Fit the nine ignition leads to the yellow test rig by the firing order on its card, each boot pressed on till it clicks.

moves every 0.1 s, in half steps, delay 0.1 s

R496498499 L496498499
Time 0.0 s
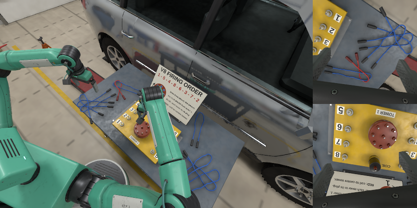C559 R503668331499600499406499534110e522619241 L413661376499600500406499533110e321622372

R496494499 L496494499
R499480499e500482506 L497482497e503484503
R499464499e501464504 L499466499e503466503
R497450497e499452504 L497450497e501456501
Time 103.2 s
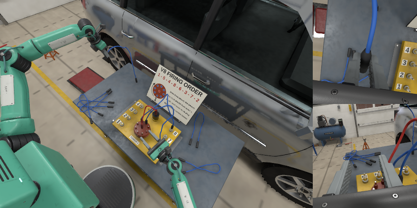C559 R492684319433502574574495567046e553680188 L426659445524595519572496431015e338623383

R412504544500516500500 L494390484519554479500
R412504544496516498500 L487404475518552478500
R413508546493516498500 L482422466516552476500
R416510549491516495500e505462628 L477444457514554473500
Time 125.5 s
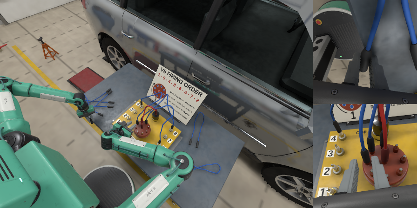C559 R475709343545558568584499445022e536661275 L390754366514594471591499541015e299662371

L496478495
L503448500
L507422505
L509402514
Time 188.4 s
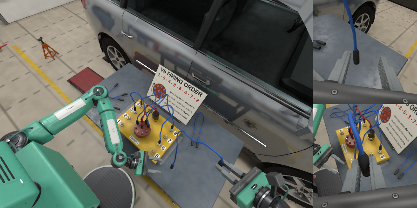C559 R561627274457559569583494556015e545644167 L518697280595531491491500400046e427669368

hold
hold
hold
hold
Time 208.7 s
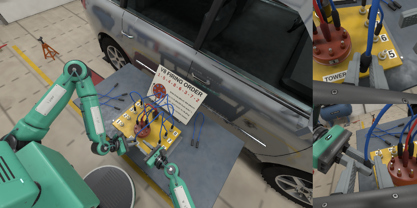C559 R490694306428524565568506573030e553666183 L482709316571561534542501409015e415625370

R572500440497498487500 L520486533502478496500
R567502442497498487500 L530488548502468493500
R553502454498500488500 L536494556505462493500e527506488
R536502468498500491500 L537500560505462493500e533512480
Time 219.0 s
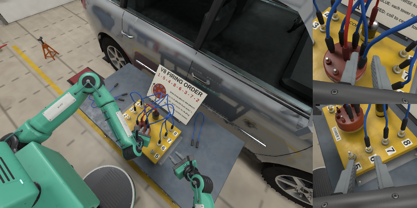C559 R533701296458562566584501554030e547659167 L496706334526560576595499469022e431633360

R585544549459534482500e534470591 L494484489
R583544551459534485500e531470604
R583548551459534488500e527474615 L497498503
R580548550457534489500e521474623
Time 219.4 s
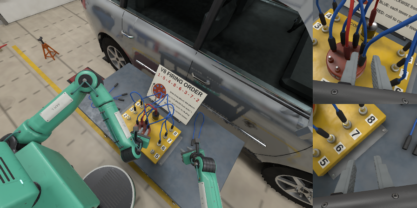C559 R555712307484586548596502527030e554654185 L495701331526560576595499469022e431626357

R577548546455534490500e514480633
R573548544455534493500e506486643
R571552542455534496500e497494653
R567556540453536500500
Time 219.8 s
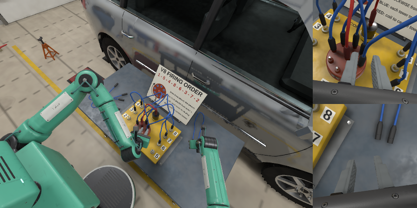C559 R572723317498598521600502502030e557649211 L495701332526560576595499469022e431626357

R562558537452536501500
R550558529456532503500
R534556519461530506500
R523554512467526507500
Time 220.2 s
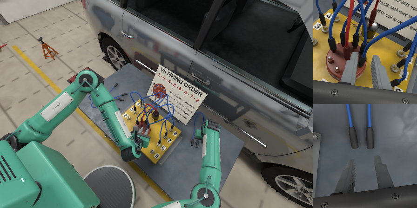C559 R586735324497599488597500477030e552654243 L495701332526560576595499469022e431626356

R511548504477518506500
R500542500485512504500
R496524495491506502500
hold
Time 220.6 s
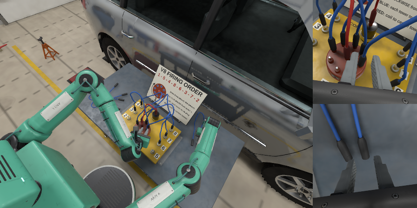C559 R589744325490596474593500464030e543666264 L495701332526560576595499469022e431626356

R495498497500500500500
hold
hold
hold
R493496498
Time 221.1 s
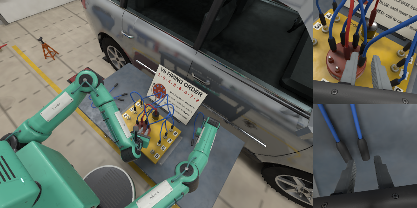C559 R589745325490596473593500464030e542668266 L495701332526560576595499469022e431626356

hold
R495494497
hold
hold
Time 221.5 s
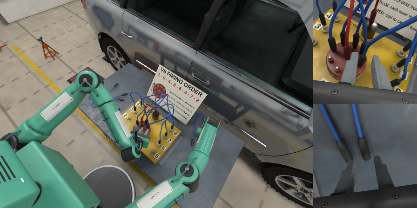C559 R589745325490596473593500464030e542667265 L495701332525560576595499469022e431626356

hold
R496506498504496499500
R497516500507494496500
R500530497507496496500
R497540497504498499500
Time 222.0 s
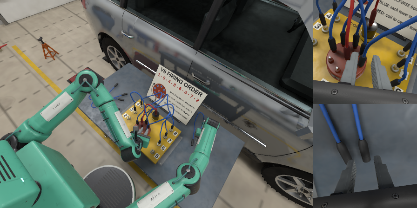C559 R589746325491596475594500466030e544667263 L495701332526560576595499469022e431626356

R497540497
R496530498
R494516499
R496502498500500500470
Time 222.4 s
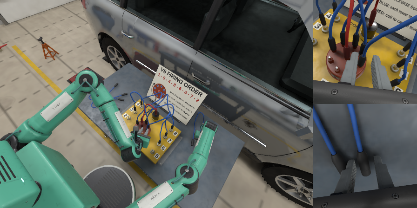C559 R589755325492597477594500467030e542672264 L495701332526560576595499469022e431626356

R496502498
hold
hold
hold
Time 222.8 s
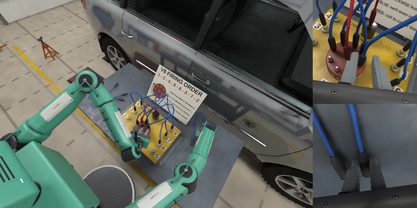C559 R589755325492597477594500467015e542673265 L495701331526560576595499469022e431626356

R492490499
R492476499502500499500
R497448497507500496500
R496424493513500494500 L496494495
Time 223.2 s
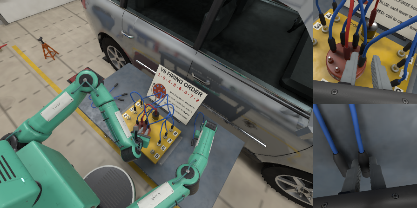C559 R589752325493597478594500467015e543671263 L495702332525560576595499469022e431626356

R495402488524500491500 L493486482502502499500
R494392484532500489500 L491476471502504499500
R494384477538500487500e537424379 L495468463502510499500
R490384472541500487500e526436372 L502468459502516499500
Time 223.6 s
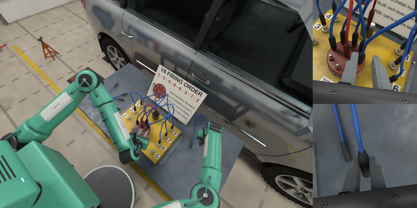C559 R589732323500600496594499467015e552655244 L494698328527560575594499467022e432625355

R489384468544500487500e517452364 L512470459503522500500
R489386462544500487500e508468366 L522474461501526502524
R490386459543500486500 L530480465500528500500
R488384458541500487500 L534488469500530500500
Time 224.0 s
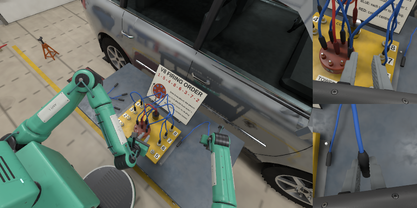C559 R587709315510596528594499467015e556644214 L498692319540559570587499451035e432621352

R487382459541498487500 L534494472500530503500
R487382459543498486500 L534496475498530504500
R488382461543500486500 L532500473498530501500
R489380465543500486500e476514414 L532502473500530500500
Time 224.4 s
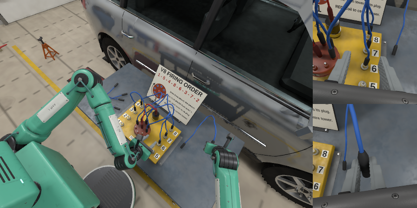C559 R585684306519581555594500467015e553644188 L506691313553560560575501434046e432620351

R491382474543496486500e476514427 L530504473500530500500
R492382481541490487500e480516444 L527504473502530499500
R490382488536480491500e485510463 L523506471502528496500
R488382492529468491500 L521506469503528495500
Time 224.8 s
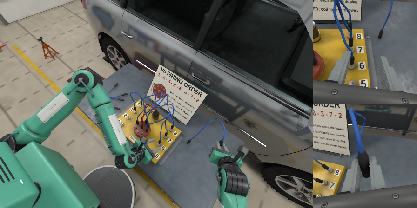C559 R583659301523559577596500472015e548647171 L513693307565560548558501419046e432621352

R488384495521456493500 L517506468504528492500
R485386497512446495500 L514506467505528491500
R481390492506440495500 L512506467504528489500
R473394483503440495500 L510506465504526486500
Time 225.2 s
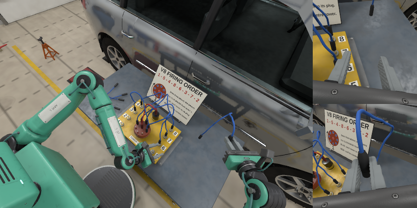C559 R582638300501548588600499500015e548646171 L516694301575555537543501410046e433622352

R470410470503442495500 L506504464504526486500
R468428459503444497500 L501502460504526486500
R469454447502454499500e506480529 L498502460503526485500
R471474443502466499500e498492501 L498504460502526483500
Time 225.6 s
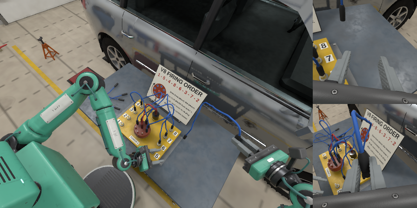C559 R576618293462547580589495545015e551640182 L519695292587545521523501403046e434625353

R472488440500480500500 L495502460501526486500
R474494441500490500500 L494502461501526486500
R474496441 L493502464500526487500
R476494442 L492500468500524490500
